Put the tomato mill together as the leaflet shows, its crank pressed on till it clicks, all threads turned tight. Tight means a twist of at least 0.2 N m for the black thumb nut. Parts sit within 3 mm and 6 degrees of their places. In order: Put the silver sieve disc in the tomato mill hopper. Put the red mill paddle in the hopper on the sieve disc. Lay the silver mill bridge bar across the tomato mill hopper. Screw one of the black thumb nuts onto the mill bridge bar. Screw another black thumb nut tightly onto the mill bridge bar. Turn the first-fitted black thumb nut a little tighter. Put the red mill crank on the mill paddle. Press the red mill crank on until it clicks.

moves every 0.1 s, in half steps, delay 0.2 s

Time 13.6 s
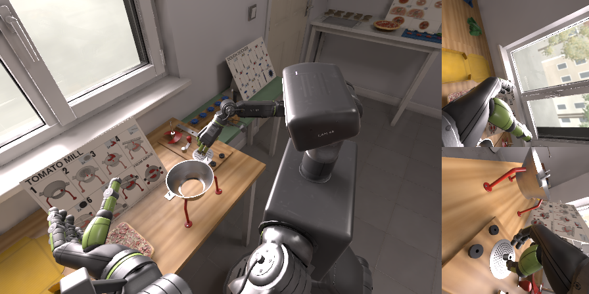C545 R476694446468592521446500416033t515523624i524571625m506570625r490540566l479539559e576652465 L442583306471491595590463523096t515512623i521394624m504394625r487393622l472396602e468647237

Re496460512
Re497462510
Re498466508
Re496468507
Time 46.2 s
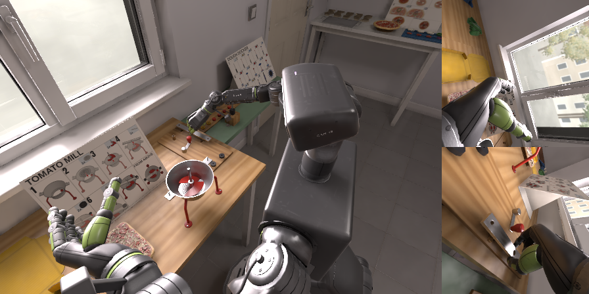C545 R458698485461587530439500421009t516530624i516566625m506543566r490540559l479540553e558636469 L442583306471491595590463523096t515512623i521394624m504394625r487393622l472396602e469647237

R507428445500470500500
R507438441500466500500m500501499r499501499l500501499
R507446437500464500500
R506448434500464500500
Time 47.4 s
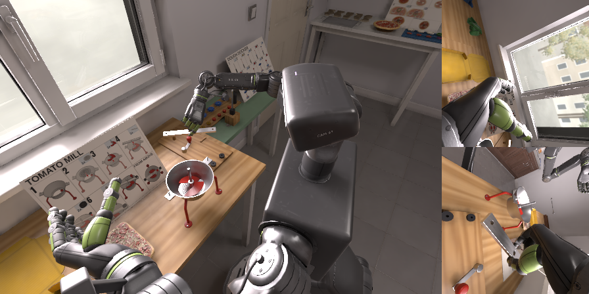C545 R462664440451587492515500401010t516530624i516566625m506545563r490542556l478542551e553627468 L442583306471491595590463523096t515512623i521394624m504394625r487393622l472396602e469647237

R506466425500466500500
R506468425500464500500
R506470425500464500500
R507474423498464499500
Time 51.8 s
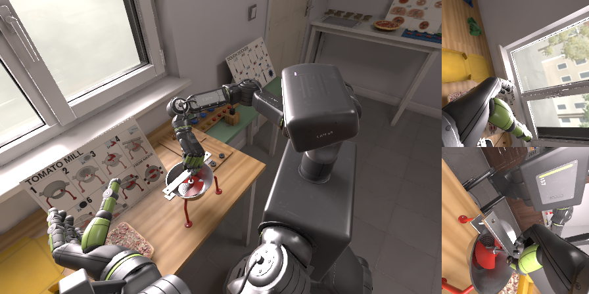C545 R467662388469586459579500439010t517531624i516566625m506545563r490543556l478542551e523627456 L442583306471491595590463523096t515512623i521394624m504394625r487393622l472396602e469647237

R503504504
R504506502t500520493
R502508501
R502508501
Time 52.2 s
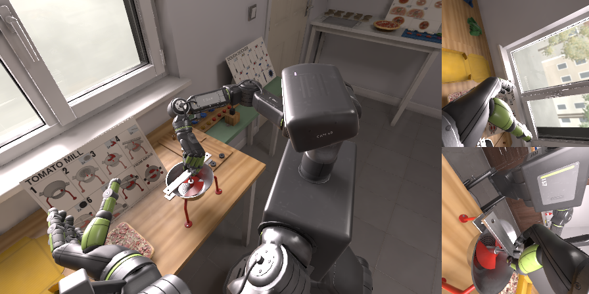C545 R467664388468585457580500440010t517531624i516566625m506545563r490543556l478542551e524628457 L442583306471491595590463523096t515512623i521394624m504394625r487393622l472396602e469647237

R502508501
R504508500
R504506500
R504506502
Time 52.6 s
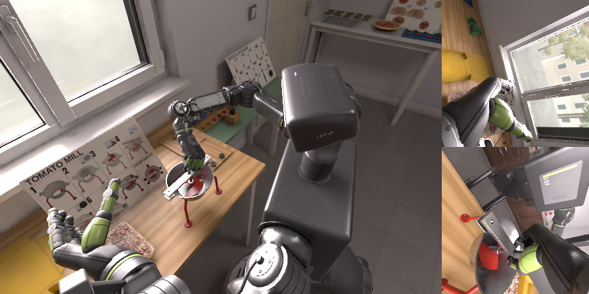C545 R467666388468585457580500440010t516531624i516566625m506545563r490543556l478542551e524630457 L442583306471491595590463523096t515512623i521394624m504394625r487393622l472396602e469647237

R502508501
R502508501e500498500
R502506501
R504504502
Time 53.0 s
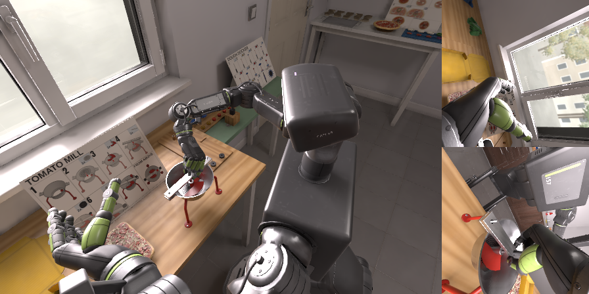C545 R466668388468585457580500440010t516531624i516566625m506545563r490543556l478542551e524630457 L442583306471491595590463523096t515512623i521394624m504394625r487393622l472396602e469647237

hold
hold
hold
R503500499
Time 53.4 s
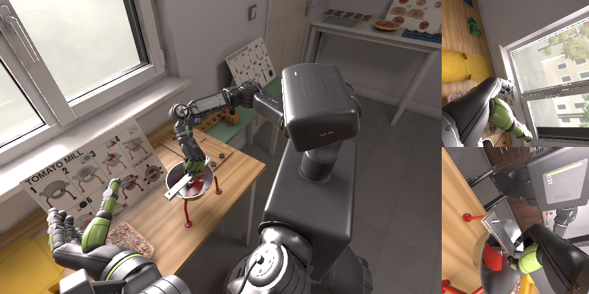C545 R467669388468584457580500440010t516531624i516566625m506545563r490543556l478542551e524630457 L442583306471491595590463523096t515512623i521394624m504394625r487393622l472396602e469647237

R501502498t502515495i502484495
Rt500505499i500495499
Rt500499500i500501500
Rt500497500i500503500
Rt500496500i501504500
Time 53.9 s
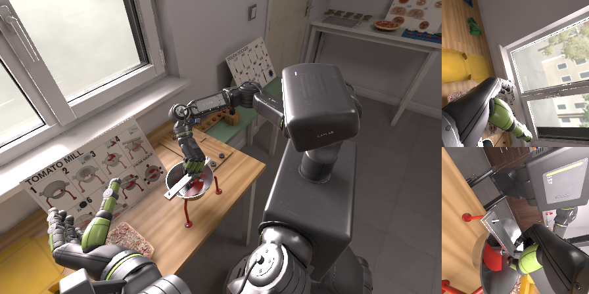C545 R466669388468584457580500440012t516529624i515567625m506545563r490543556l478542551e524630457 L442583306471491595590463523096t515512623i521394624m504394625r487393622l472396602e469647237

hold
Ri500501500
Rt500497500m500499504r500499502l500499501
R504494502i499500500m500499505r500500504l500500503
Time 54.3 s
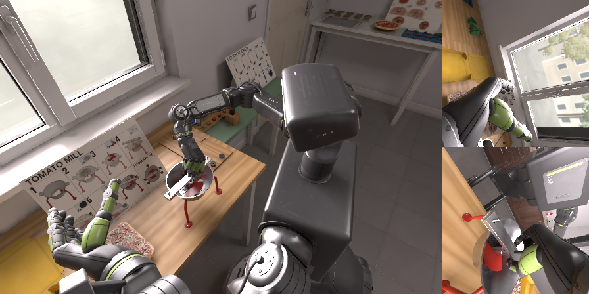C545 R466669388468585457580500440017t516526624i516570625m506545563r490543556l478542551e524630457 L442583306471491595590463523096t515512623i521394624m504394625r487393622l472396602e469647237

R510478512m500499505r500500504l500499503
R518460522m500499504r500500503l500500503
R529442541506498496500t500499500m500500504
R538436559511496492500t500496500i500504500m500499503r500500502l500500502
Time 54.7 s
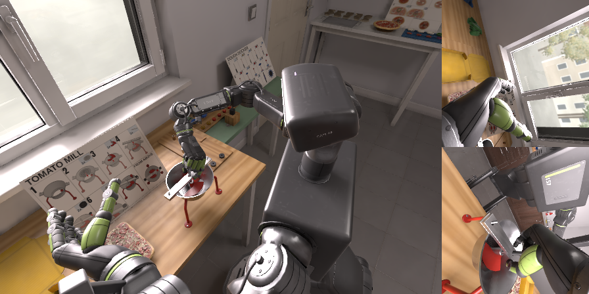C545 R469663391469585457580500440018t515523624i515570625m506543570r490543561l478541555e526628458 L442583306471491595590463523096t515512623i521394624m504394625r487393622l472396602e469647237

R540456576517494488500m500500502r500500502l501498504
R539486587522492487500m500500502
R536516589523492485500t500498500m500501502r500500502
R533540586523492485500
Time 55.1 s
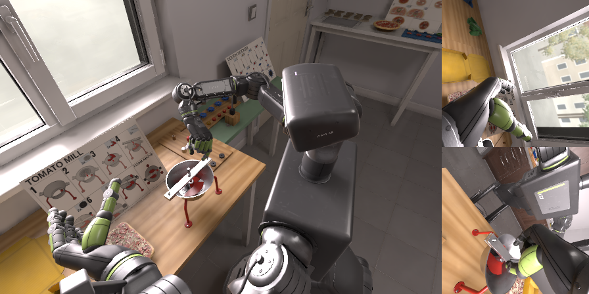C545 R476656406476591467583501444024t515520624i515574625m506543572r490542563l479539558e531622461 L442583306471491595590463523096t515512623i521394624m504394625r487393622l472396602e469647237

R529560577523492485500m500500501r500499501l500500501
R523572565525490486500r500499501
R519584552525490486500
R515590541522492487500r500499501e483520494
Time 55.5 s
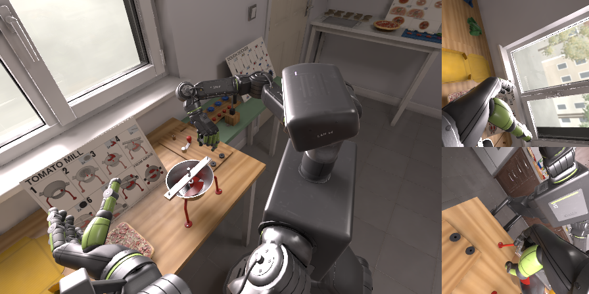C545 R482669424488598482586501449025t515519624i515574625m506544574r490542564l478539560e534624463 L442583306471491595590463523096t515512623i521394624m504394625r487393622l472396602e469647237

R511588528521494488500
R505580516519494489500r500499501
R503562508513496493500
R503542504506498496500
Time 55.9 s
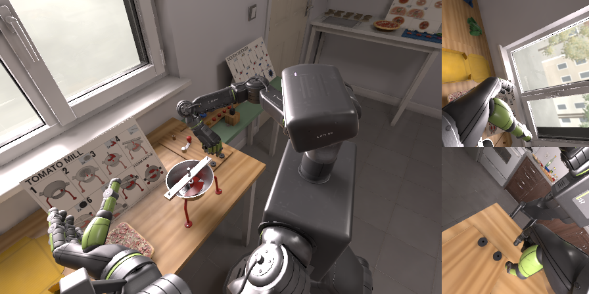C545 R484688431498600497589500454025t515519624i515574625m506543574r490541566l478539560e530629461 L442583306471491595590463524096t515512623i521394624m504394625r487393622l472396602e469647237

R504520500
hold
hold
hold
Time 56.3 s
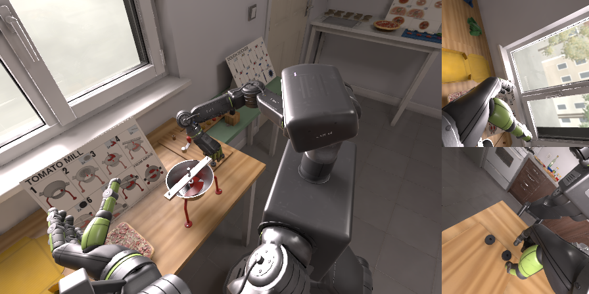C545 R485694432500600500589500455025t515519624i515574625m506543574r490540566l478539560e529632460 L442583306471491595590463523096t515512623i521394624m504394625r487393622l472396602e469647237

hold
hold
hold
R500498500
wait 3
R503512499
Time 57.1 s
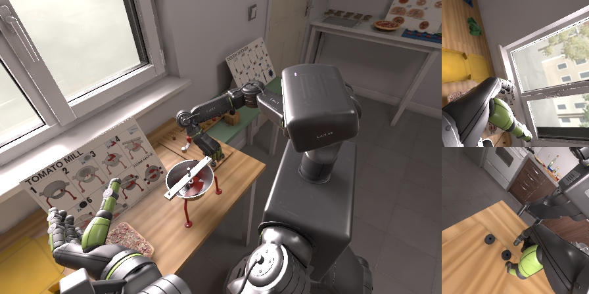C545 R484694432500600500589500455025t515519624i515574625m506543574r490540566l478539560e529632460 L442583306471491595590463523096t515512623i521394624m504394625r487393622l472396602e469647237

R502524501
R504532502499498502500t500505500i500495500m500500499r500500499l501500499
R504530502t500504500i500496500m500500501r500500501l501500500
R504522502500500500500t500504500i500496500m500500501r500500501
R503514499t500503500i500496500
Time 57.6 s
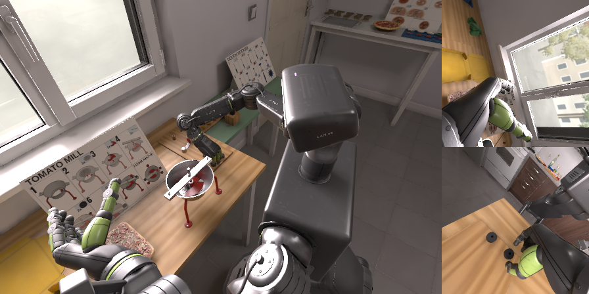C545 R484700432499600500590500456022t515521624i515572625m506543574r490540565l479539559e529635459 L442583306471491595590463523096t515512623i521394624m504394625r487393622l472396602e469647237

Rt500503500i500496500
Rt500503500i500496500
Rt500503500i500496500
R502498501t500503500i500496500
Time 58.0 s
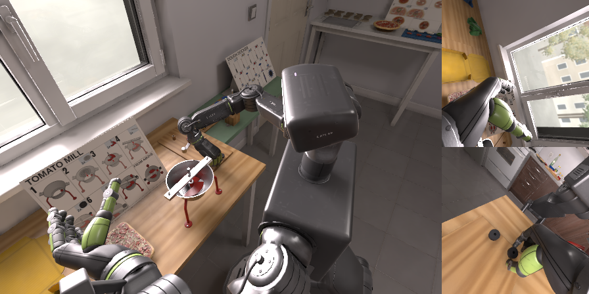C545 R484703432500600500590500456015t516525624i515568625m506543575r490540566l479539560e528636459 L442583306471491595590463523096t515512623i521394624m504394625r487393622l472396602e469647237

Rt500504500i500498500
Rt500505499i500495499m500500499r500500499l500500499
Rt500511497i501488496m500500497r500500497l500500498
Rt501516495i502483494l500500497
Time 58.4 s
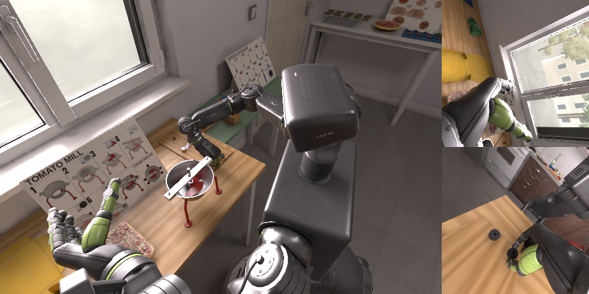C545 R484703432500600500590500456012t515527624i515566626m506543575r490540566l479539560e528636459 L442583306471491595590463523096t515512623i521394624m504394625r487393622l472396602e469647237

Rm500500497r500500497
Rt502517495m500500497r500500497l501500497
R502494501m500500497r500500497
R502476501i502484495m500500497r500500497l501501498
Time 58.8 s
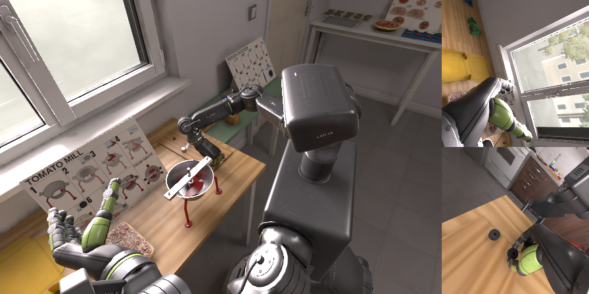C545 R484703432500600500590500456010t515528624i515563625m507544571r490540563l479539557e528636459 L442583306471491595590463523096t515512623i521394624m504394625r487393622l472396602e469647237

R502454501m500500497r500500497l500500498
R504428500e504460506
R508410497i503484495m500500497r500501497l500500498e505442507
R507400490e507432504
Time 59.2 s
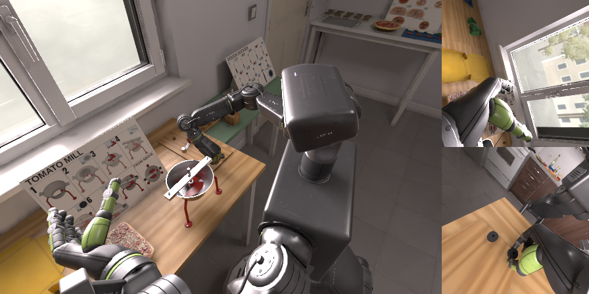C545 R484696432500600500590500456010t515528624i515564625m507544567r491540559l479539554e529631460 L442583306471491595590463523096t515512623i521394624m504394625r487393622l472396602e469647237

R506400483m500500497l500501499e499430497
R504406470m500501498r499501499l500501499e494430490
R500414455e487438485
R496428437e479458480
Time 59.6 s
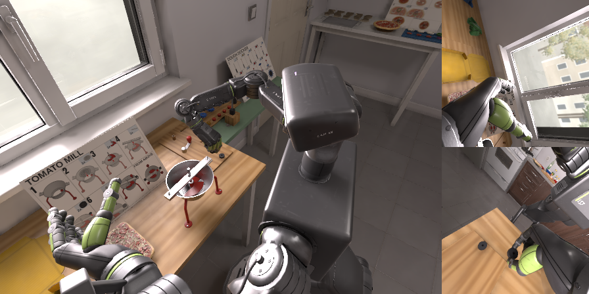C545 R485672428499600500590501456010t514529624i516564625m507544563r490541557l479540552e530615460 L442583306471491595590463523096t515512623i521394624m504394625r487393622l472396602e469647237

R490440426t503516496r500502499l500501499e468470475
R488462427e464480473
R487482437e466486474
R492500458
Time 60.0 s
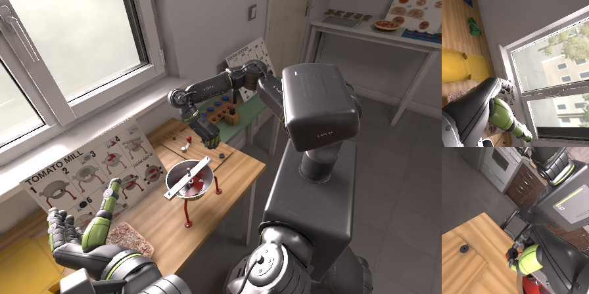C545 R484660415500600500590500456011t515528624i516563625m507545563r490543556l478541551e524607455 L442583306471491595590463523096t515512623i521394624m504394625r487393622l472396602e469647237

R497510479
R501510494
hold
hold
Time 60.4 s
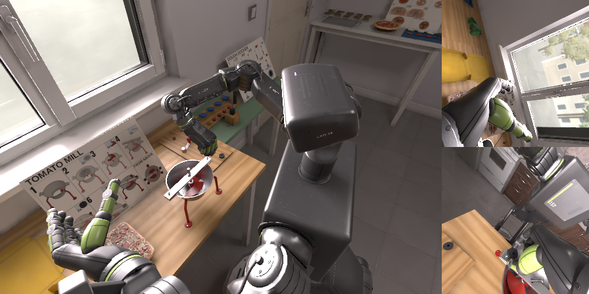C545 R482661407500600500590500455011t515528624i516563625m507545563r490543556l478542551e520607452 L442583306471491595590463523096t515512623i521394624m504394625r487393622l472396602e469647237

hold
hold
R502500501
R504502502
R504506502t504516495
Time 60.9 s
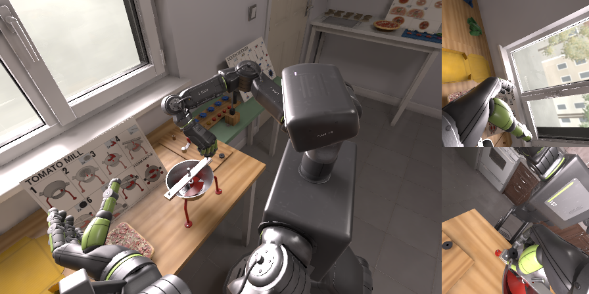C545 R482661407500600500590500456011t515528624i516563625m507545563r490543556l478542551e520608452 L442583306471491595590463523096t515512623i521394624m504394625r487393622l472396602e469647237

R504508502
R502508501
R502508501
R502510501
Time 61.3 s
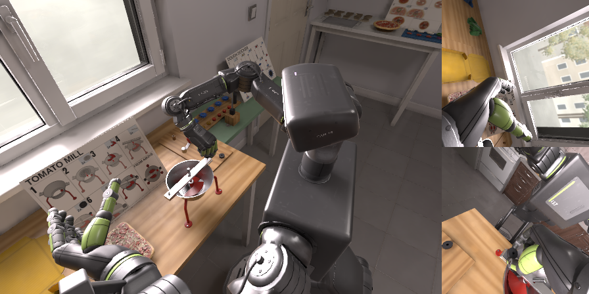C545 R482662407500600500590500456011t517529624i516564625m507545563r490543556l478542551e520608452 L442583306471491595590463523096t515512623i521394624m504394625r487393622l472396602e469647237

R504510502
hold
hold
R504502502499522502500
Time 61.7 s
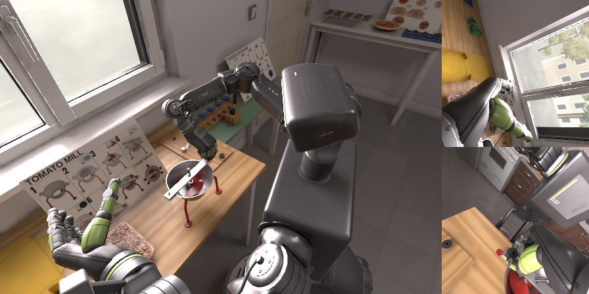C545 R482664407500600499590500456010t517529624i516564625m507545563r490543556l478542551e520609452 L442583306471491595590463523096t515512623i521394624m504394625r487393622l472396602e469647237

R504502502499544502500
R504502502500558500500
R504502502500566500500
R504502502500568500500
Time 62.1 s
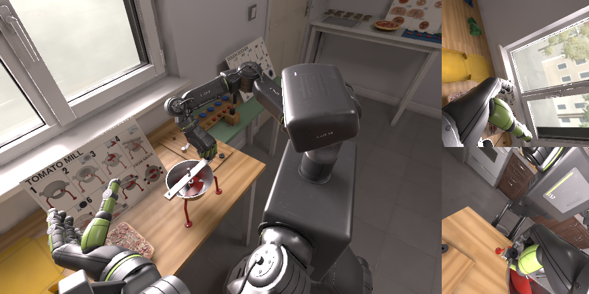C545 R482664407499600499578500438010t517528624i516563625m507545563r490543556l478542551e525610456 L442583306471491595590463523096t515512623i521394624m504394625r487393622l472396602e469647237

R504502502499566502500
R504502502499558502500
R504500502498548499500t501512497i501488497e541494516
R503502504498528499500t500504499i500496499
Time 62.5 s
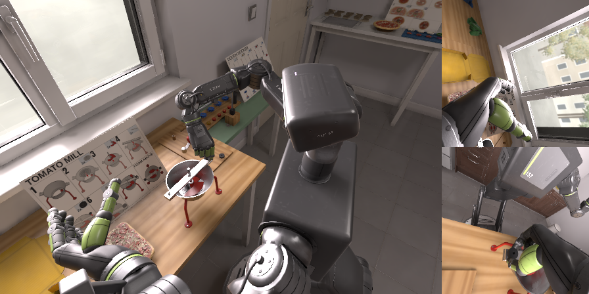C545 R482664407499600500540501408010t516528624i516563625m507545563r490543556l478542551e535610462 L442583306471491595590463523096t515512623i521394624m504394625r487393622l472396602e469647237

R503502508t500499500i500501500
R501500512t501497500i500503500
R499500515t502494500i501504500
R499500515t500492500i500507499m500499505r500498504l500499503
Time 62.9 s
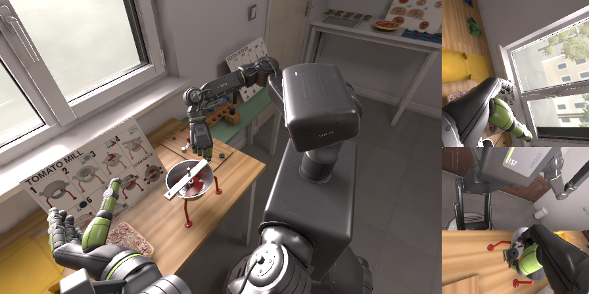C545 R482664407499600499524500403012t515528624i515567626m507545563r490543556l478542551e539609463 L442583306471491595590463523096t515512623i521394624m504394625r487393622l472396602e469647237

R495500515i500505499m500500506
R482498513502494501500i499503499m500500506r500498507l501498506
R469498513502486501500m499500506r500500504l501499503
R470498523500482500500i500496500r500500504
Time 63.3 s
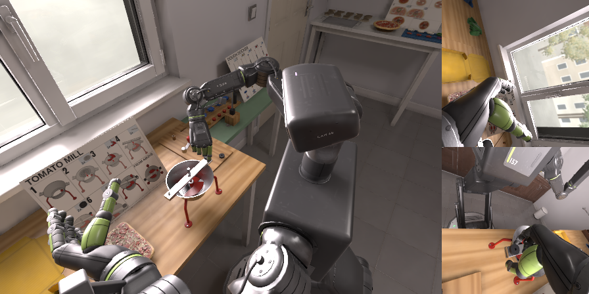C545 R480665410499600499524500403026t515520624i515578625m507544568r490541559l478540553e537610462 L442583306471491595590463523096t515512623i521394624m504394625r487393622l472396602e469647237

R483498534500482500500i501493500m500500503l500500502
R504498536500480500500i501491500r500500502
R525498530500480500500i502490500m500500501r500500502
R539500515501480498500i502493500l500500502
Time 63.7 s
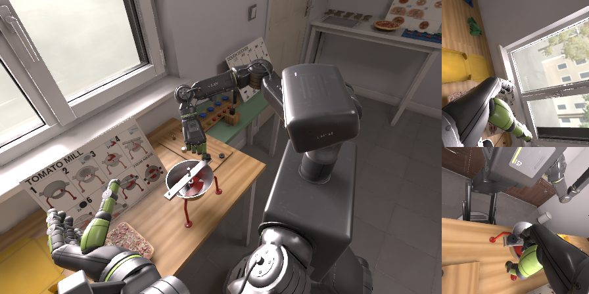C545 R474664415499600499536500407028t515519624i513580625m506544573r490541564l479539557e532611460 L441583305471491595590463524096t515512623i521394624m504394625r487393622l472396602e469647237

R541500494502480501500r500499501
R527498473502480501500i501501501
R508498462500480500500i500503501
R488498461501482498500
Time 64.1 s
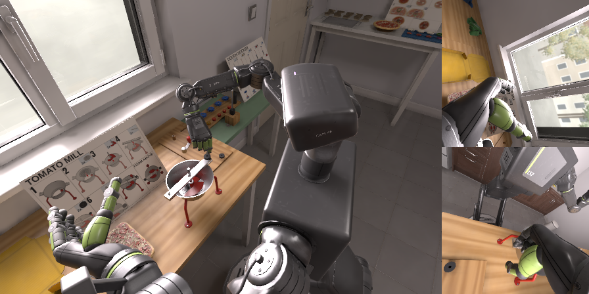C545 R482664415499600500551500414023t515520624i516571625m506544574r490540566l478539559e534611461 L443583306471491595590463523096t515512623i521394624m504394625r487393622l472396602e469647237

R472498466500482500500i498505500
R456498480499482502500i498504500
R455498500500482500500i498497499
R468498520500484500500i499494499
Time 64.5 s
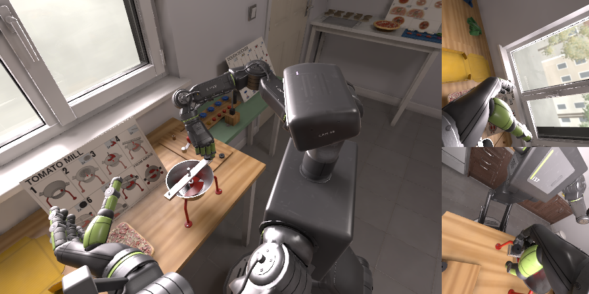C545 R477664409500600500563500423028t515520624i515581626m506544574r490540566l478539559e525610456 L443583306471491595590463523096t515512623i521394624m504394625r487393622l472396602e469647237

R485498535499484502500i499492499
R506498537499482502500i501492499
R527500531500480500500i501492500
R538500514501480498500i501497500
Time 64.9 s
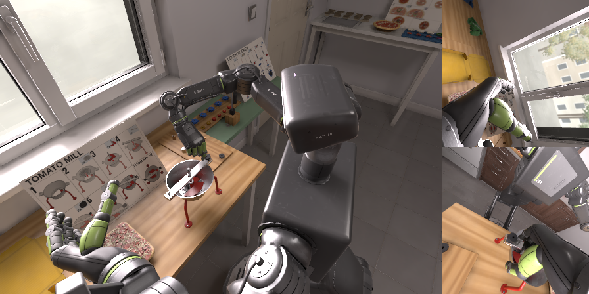C545 R472664413499600499572500430025t515519624i514576625m506544574r490540566l478539559e521611453 L441583305471491595590463524096t515512623i521394624m504394625r487393622l472396602e469647237

R538500492500482500500i501501501
R525498472502482501500i500502500e497492496
R511498461500482500500i499505501e483488485
R492498458500482500500i499508501e468492475
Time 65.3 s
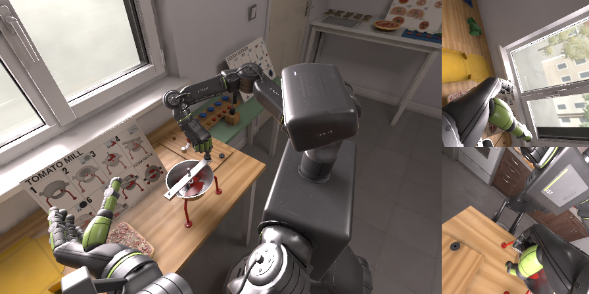C545 R479664414499600500582500442021t515520624i516567624m506544574r490540566l478539559e523610455 L442583306471491595590463523096t515512623i521394624m504394625r487393622l472396602e469647237

R472498457499482502500i497509501
R458498472499486502500i497503500
R456498498500492500500i498497500
R470498523500496500500i500494500
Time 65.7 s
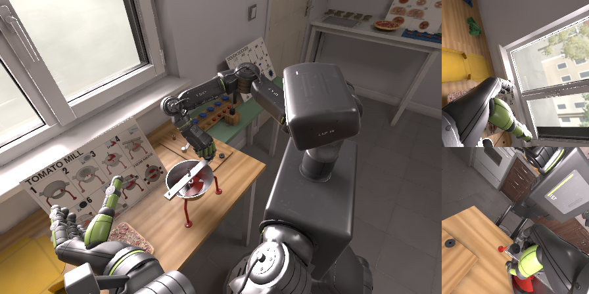C545 R475664407500600499589500454028t515520624i514581626m506544574r490540566l478539559e515610449 L442583306471491595590463524096t515512623i521394624m504394625r487393622l472396602e469647237

R490500538i500494500
R513498540i501494499
R530500533i501496499
R539500515
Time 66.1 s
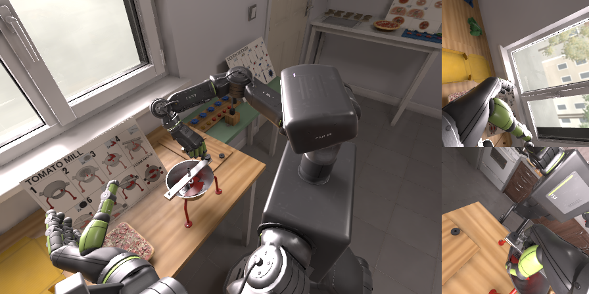C545 R470664411500600499590500456025t515519624i514574626m506544574r490540566l478539559e515610448 L442583305471491595590463523096t515512623i521394624m504394625r487393622l472396602e469647236

R540500496
R530498475i500504501
R514498462i500506501
R494498459i499507501
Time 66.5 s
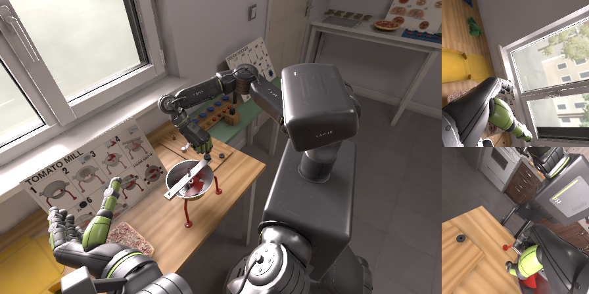C545 R479665413500600500590500456022t515519624i516569624m506544574r490540566l478539559e520610452 L442583306471491595590463523096t515512623i521394624m504394625r487393622l472396602e469647237

R474498462i498505501
R464498482i498499500
R462498504i499495500
R472498524i500493500
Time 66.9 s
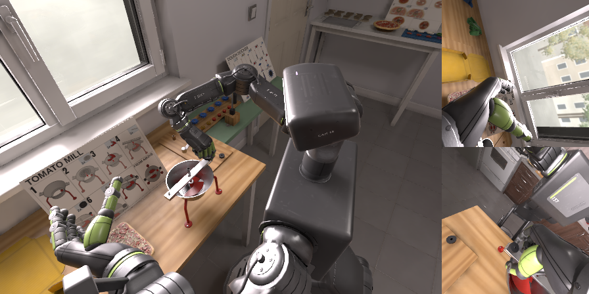C545 R475664406500600500590500456028t515520624i515582626m506544574r490540566l478539559e515610448 L442583305471491595590463523096t515512623i521394624m504394625r487393622l472396602e469647237

R490498538i501491500
R511498541i501491499
R529500535i501495499
R539500515i501499500
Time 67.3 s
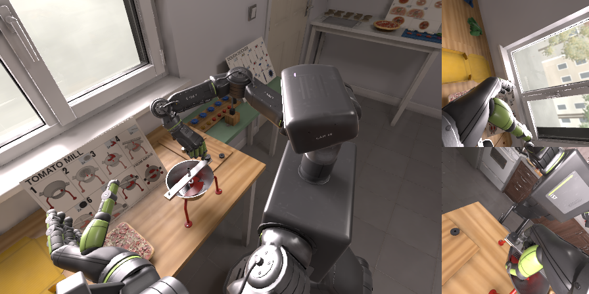C545 R470664411500600499590500455024t515519624i514573626m506544574r490540566l478539559e515611448 L442583305471491595590463524096t515512623i521394624m504394625r487393622l472396602e469647237

R540498496i501501500
R528498476i500503500
R513498464i500504500
R493498461i499506501
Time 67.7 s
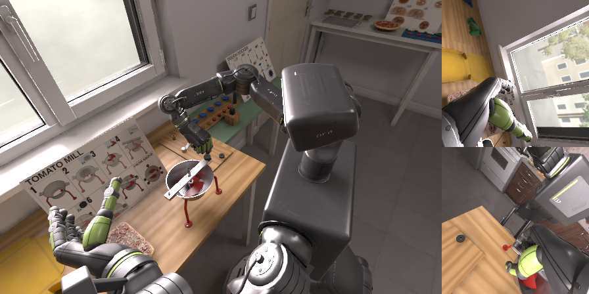C545 R479665413500600500590500456022t515520624i517569625m506544574r490540566l478539559e520611452 L442583306471491595590463523096t515512623i521394624m504394625r487393622l472396602e469647237

R473496464i498504501
R462498481i498498500e471496474
R461498503i498494499
R472498524i499492499
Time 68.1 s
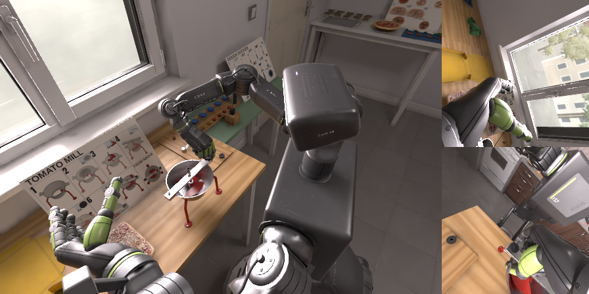C545 R475664406500600500590500456028t515520624i515581626m506544574r490540566l478539559e515610448 L442583306471491595590463523096t515512623i521394624m504394625r487393622l472396602e469647237

R489500539i501492499
R512500539i501495500
R529500532
R538498513
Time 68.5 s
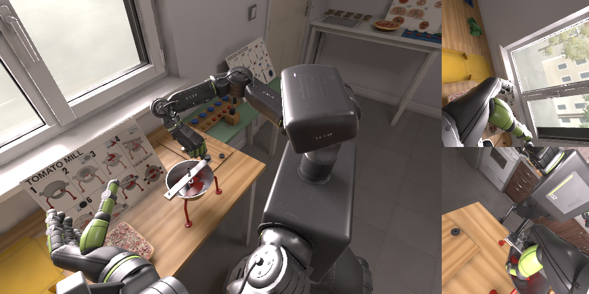C545 R471665412500600499590500456023t515519624i515572625m506544574r490540566l478539559e515611448 L442583306471491595590463523096t515512623i521394624m504394625r487393622l472396602e469647236

R538498495i500502501
R526496475i500503501
R513498464i499507501
R494498459i498507500
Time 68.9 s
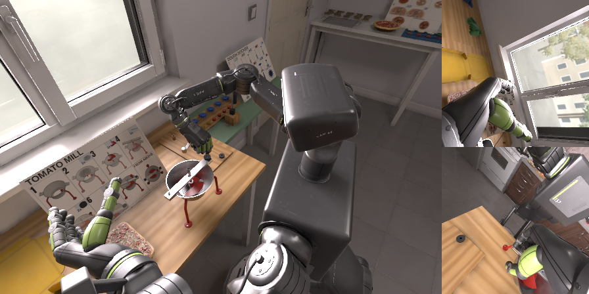C545 R479665413500600500590500456021t515520624i516568625m506544574r490540566l478539559e520610452 L442583306471491595590463523096t515512623i521394624m504394625r487393622l472396602e469647237

R475498461i497506500
R462498478
R459498497i499496499
R475498505i500495499
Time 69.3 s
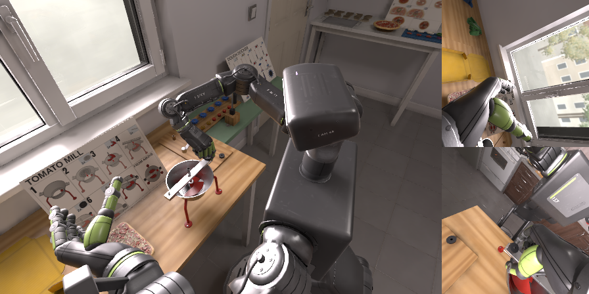C545 R476665406500600500590500456027t515520624i514580626m506544574r490540566l478539559e515610448 L442583306471491595590463523096t515512623i521394624m504394625r487393622l472396602e469647237

Ri501496500
hold
hold
hold
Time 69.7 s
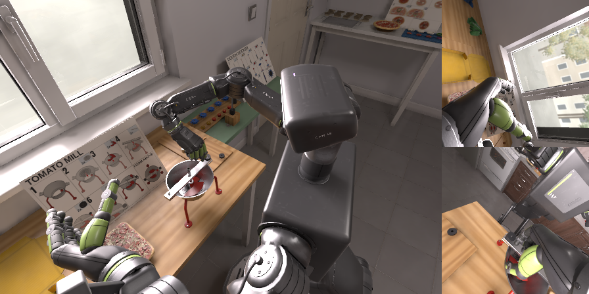C545 R471665407500600499590500456025t515519624i515575625m506544574r490540566l478539559e513611446 L442583306471491595590463523096t515512623i521394624m504394625r487393622l472396602e469647237

hold
R500500504
R502500510
R505498512
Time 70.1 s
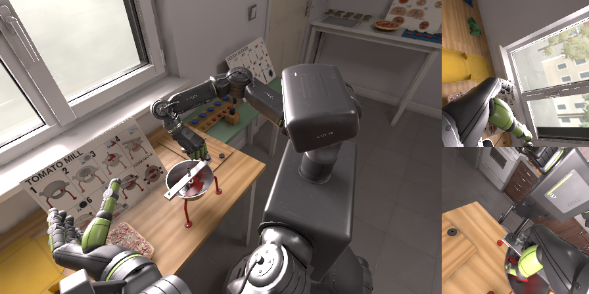C545 R471664407500600499590500456025t515519624i515575625m506544574r490540566l478539559e513611446 L442583306471491595590463523096t515512623i521394624m504394625r487393622l472396602e469647237

R505498512
R506498514
R505498516
R506498519
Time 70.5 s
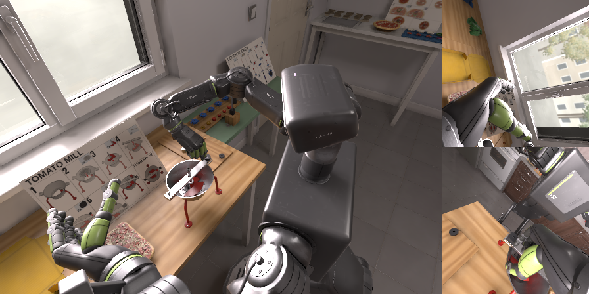C545 R471664409500600499590500456024t515519624i514574625m506544574r490540566l478539559e514611447 L442583305471491595590463523096t515512623i521394624m504394625r487393622l472396602e469647237

R507498517i502501500
R511498514i502502500
R513498511i501503500
R513500509i500505501
